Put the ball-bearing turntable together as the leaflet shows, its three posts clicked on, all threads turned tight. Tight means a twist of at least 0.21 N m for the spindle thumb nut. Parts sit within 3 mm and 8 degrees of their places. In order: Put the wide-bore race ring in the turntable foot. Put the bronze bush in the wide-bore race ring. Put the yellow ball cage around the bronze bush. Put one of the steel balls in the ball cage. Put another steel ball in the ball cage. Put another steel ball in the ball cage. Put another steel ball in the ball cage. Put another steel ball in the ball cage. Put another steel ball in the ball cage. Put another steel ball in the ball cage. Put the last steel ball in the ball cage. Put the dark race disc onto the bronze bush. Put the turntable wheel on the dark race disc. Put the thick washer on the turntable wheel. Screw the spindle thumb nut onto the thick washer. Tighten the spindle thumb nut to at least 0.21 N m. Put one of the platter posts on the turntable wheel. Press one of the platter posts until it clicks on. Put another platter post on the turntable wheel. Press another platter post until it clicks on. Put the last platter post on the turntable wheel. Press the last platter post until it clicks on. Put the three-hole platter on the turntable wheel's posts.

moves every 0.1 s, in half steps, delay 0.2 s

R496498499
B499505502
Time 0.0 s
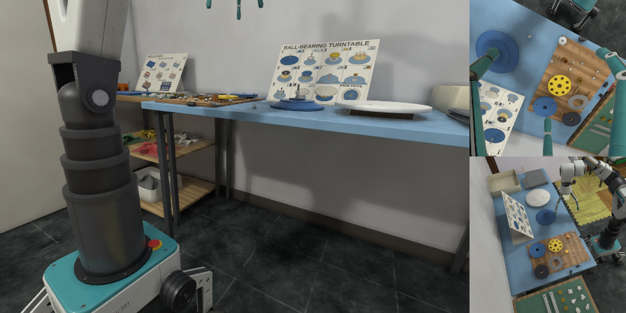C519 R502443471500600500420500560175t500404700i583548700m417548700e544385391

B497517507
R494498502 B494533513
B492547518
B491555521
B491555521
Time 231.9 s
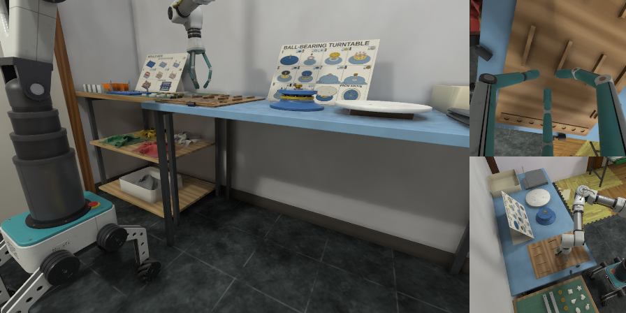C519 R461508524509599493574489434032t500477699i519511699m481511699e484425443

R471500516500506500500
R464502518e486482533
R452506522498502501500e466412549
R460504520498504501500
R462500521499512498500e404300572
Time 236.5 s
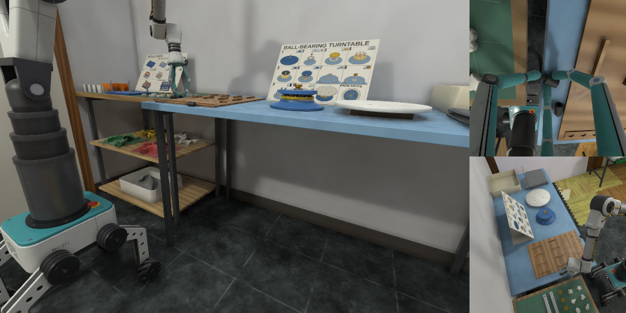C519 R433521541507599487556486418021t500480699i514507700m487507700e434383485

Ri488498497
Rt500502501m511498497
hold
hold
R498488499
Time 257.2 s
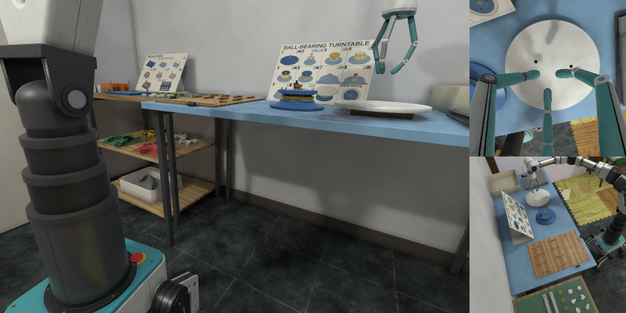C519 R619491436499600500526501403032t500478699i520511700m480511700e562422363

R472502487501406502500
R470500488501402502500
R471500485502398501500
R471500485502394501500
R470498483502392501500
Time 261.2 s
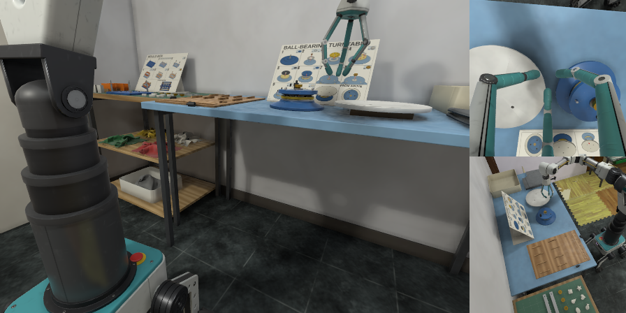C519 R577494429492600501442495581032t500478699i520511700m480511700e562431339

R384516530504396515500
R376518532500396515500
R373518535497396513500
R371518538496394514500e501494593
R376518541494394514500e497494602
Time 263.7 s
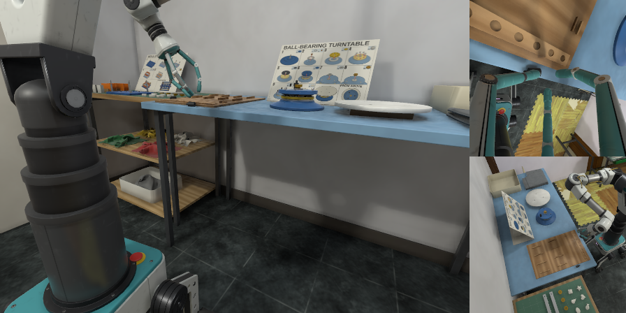C519 R462512459552586498572456446032t500478699i520511700m480511700e508414437

R472504497499478498500
R485500498500490500500
hold
hold
hold
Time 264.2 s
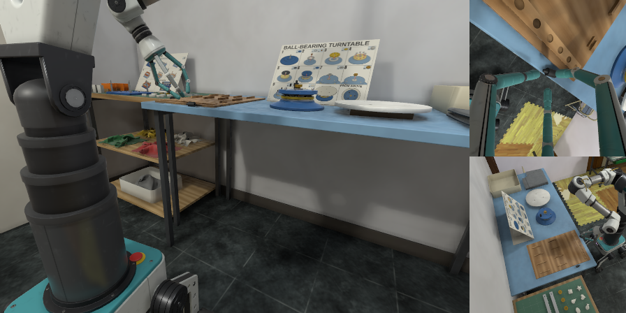C519 R455513460553584508581453464032t500478699i520511700m480511700e499414441

R511500501499496519500
R523504502500492535500
R536508502498490552500
R540512501499490556500
R532514502498492546500
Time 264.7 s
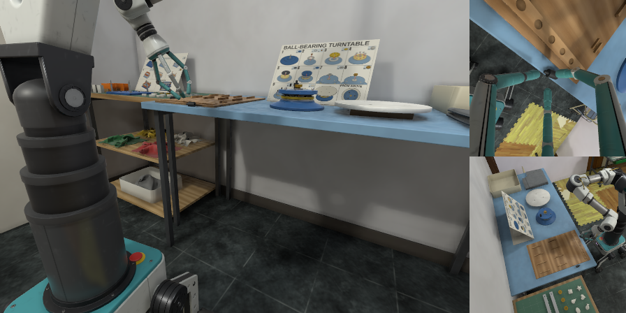C519 R456514460543590509586462466032t500478699i520511700m480511700e505415438

R523520502499494534500
R513524503499496519500
R507528504
R502522501
hold
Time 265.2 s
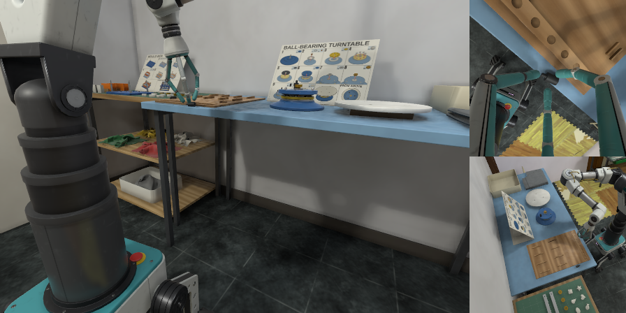C519 R460518461518598509594486470032t500478699i520511700m480511700e529421425

hold
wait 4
R500500500
Ri500501499
hold
Ri500501500
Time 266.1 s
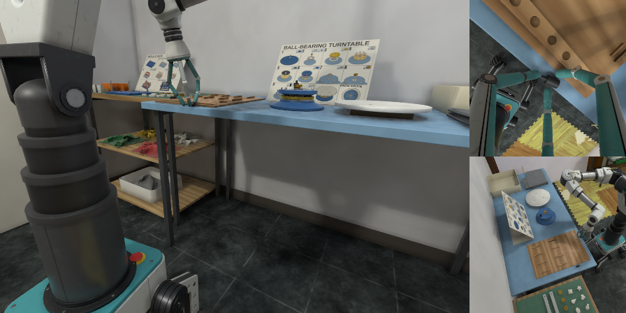C519 R461521461517598509595486471032t500478699i519511700m480511700e530423424

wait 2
Rt500503500i496497501m505497500
R498500499
Rt500502500m505497500
Rm506497500
hold
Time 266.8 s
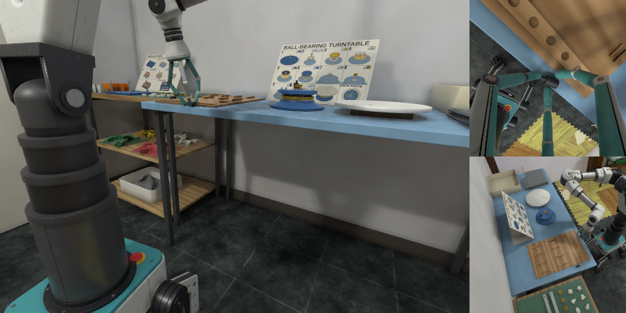C519 R461521461517598510595486471026t500480699i518511700m485509700e530423424

Rm504498500
hold
Rm502498499
Rm503498499
Rm504497498
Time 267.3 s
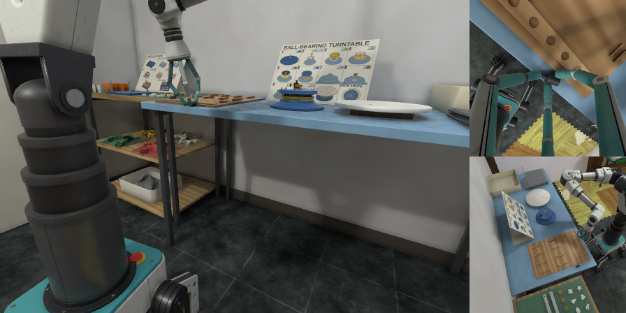C519 R461521461517598510595486470023t500480699i518511700m489506700e530423424

Rm504497499
Rm504498499
Ri497498500m503500500
Rm501503501
Rm496504499
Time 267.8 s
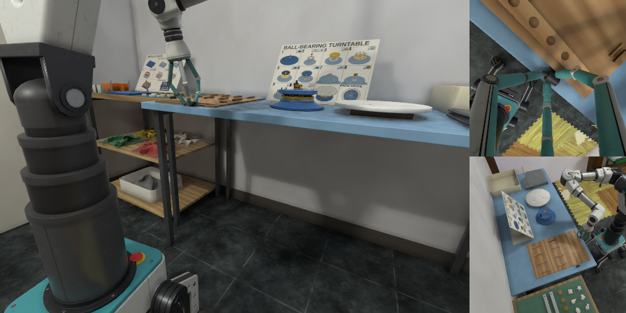C519 R461521461517598510595486470020t500480699i518511700m492503699e530423424

Rm496503499
Rm495501499
Rm494502500
Rm493503500
Rm494503500
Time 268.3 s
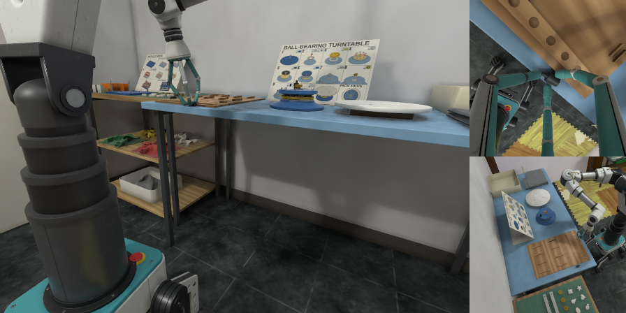C519 R461521461518598510595486470024t500480699i518511700m487506698e530423424

hold
hold
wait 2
R493478496
R490456493
R488440493
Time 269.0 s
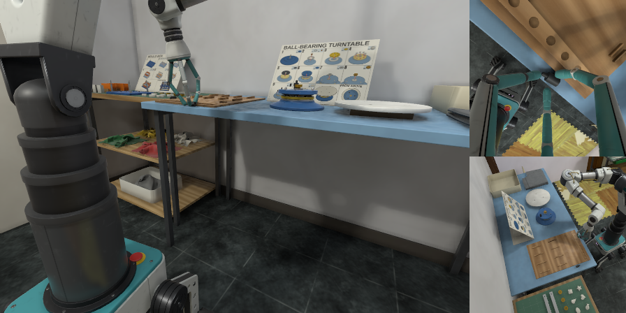C519 R461521461518598510595486470029t500480699i518511700m480510698e530423424

R488442493m500501501
R490462494
R493478498
hold
hold
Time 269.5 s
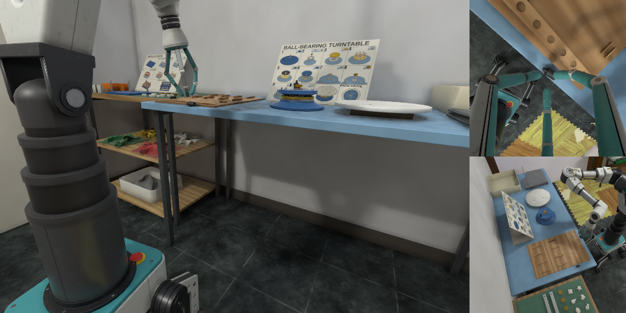C519 R459512460517598510595486471027t500480699i515509700m480511699e530418423

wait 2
Rt500494500i506504499m498502500
Rt500489500i511506499m493505500
Rt500484500i515509499m488507500
Rt500484500i516509500m486509500
Rt500483500i516509500m485509500
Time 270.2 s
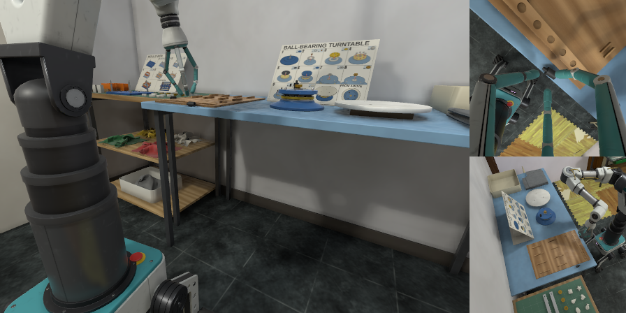C519 R459511460517598509595486471037t500474699i521512700m478513699e530417423

Rt500483500i515509500m485509500
Rt500483500i515509500m485509500
Rt500483500i515509500m485509500
Rt500484500i515509500m485509500
Rt500484500i515508500m485508500
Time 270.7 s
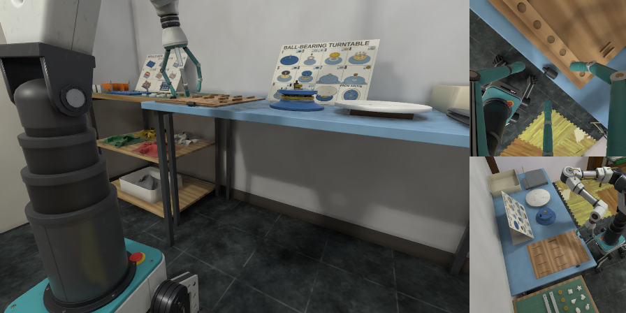C519 R459511460517598509595486471093t500446699i545526700m455526700e530417423

Rt500484500i515508500m485508500
Rt500485500i515508500m485508500
Rt500488501i515509500m485509500
Rt500490501i512507500m488507500
Rt500490500i508505500m492505500
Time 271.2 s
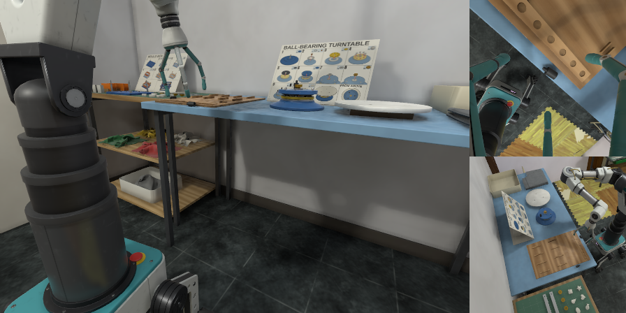C519 R459511460517598509595486471149t500419700i570540700m430540700e530417423

Rt500492499
Rt500497499i500500499m500500499
R498500501500504500500t500507500i494496500m506497500e498498501
R499502502500512500500t500512500i490494500m510494500e495498504
R499502504500518500500t500512500i489494500m510494500
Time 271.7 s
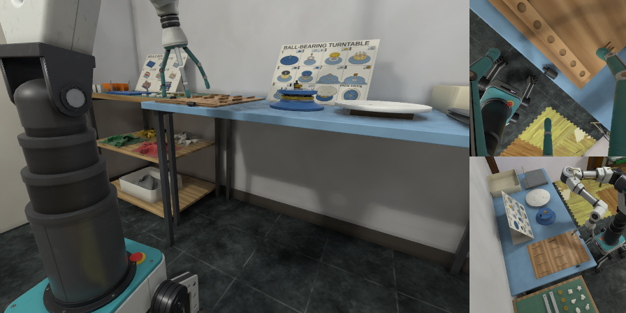C519 R459511460517598509595486471175t500405700i583548700m417548700e530417423

R500502506500520500500t500511500i490495500m509494500
R499500504500516500500t500511500i490495500m509494500
Rt500511500i490494500m510494500
Rt500511500i490494500m510495500
Rt500511500i490494500m510495500
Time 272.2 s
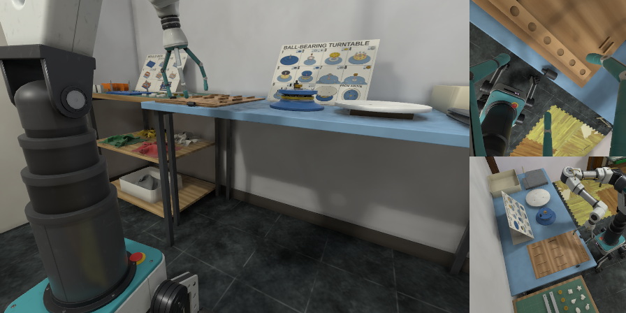C519 R459512461518598508591486462142t500424700i567539700m432539700e529417424

Rt500511500i490494500m510495500
Rt500511500i490494500m510494500
Rt500511500i490494500m510494500
Rt500511500i490494500m510494500
Rt500512500i490494500m510494500
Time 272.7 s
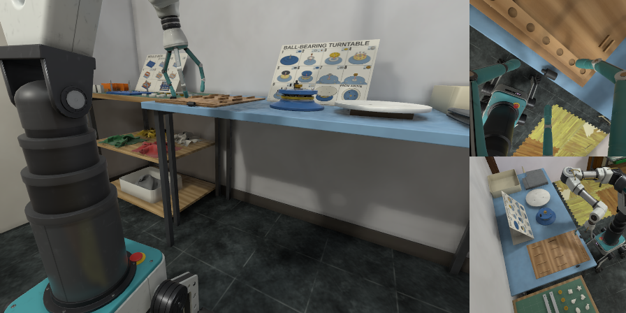C519 R459512461518598507591486460105t500442700i551529700m449530700e529417424

Rt500512500i490494500m510494500
Rt500512500i490494500m510494500
Rt500512500i490494500m510494500
Rt500513500i489494500m511494500
Rt500512500i489494500m511494500
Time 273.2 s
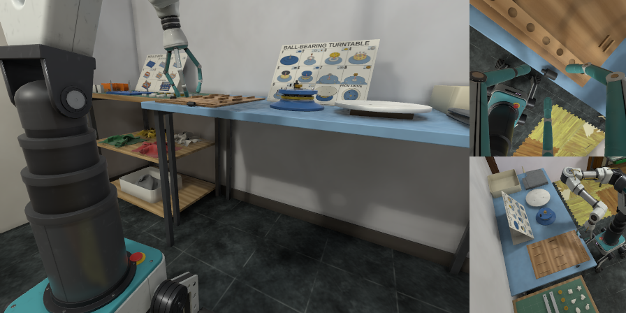C519 R459512461518598507591486460067t500461700i535520700m464521700e529417424

Rt500506500i495497500m510494500
Rt500504500i495497500m505497500
Rt500504499i496498499m503498499
R500510500t500501500i498499500m501500500
R502524501i499499500m501500500
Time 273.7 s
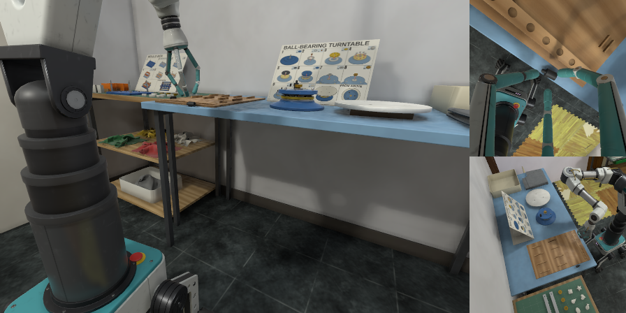C519 R459512461518598507591486460036t500476700i522513700m480512700e529417424

R504536501
R504536501
R502534501
R502528501
R502522501
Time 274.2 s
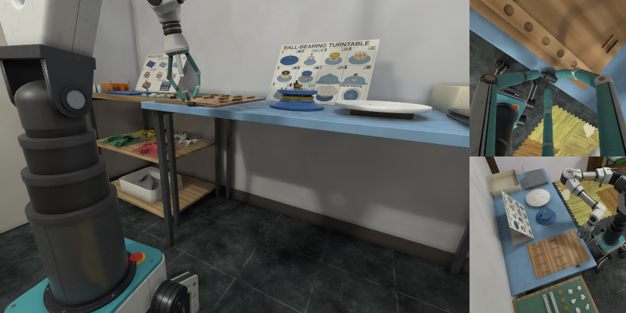C519 R460517461518598507591486460032t500478700i519511699m481512700e529420425

R500512500
hold
hold
hold
Rt500503500i496498501m505497501
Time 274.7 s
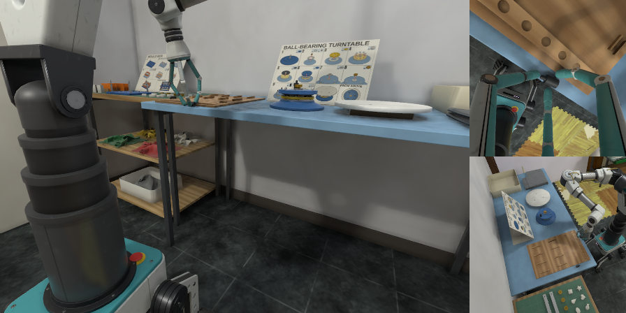C519 R461521462518598507591486460032t500478700i519511699m481512700e529423425

hold
Rt500502500i496498501m505496500
Rm506496499
hold
hold
hold
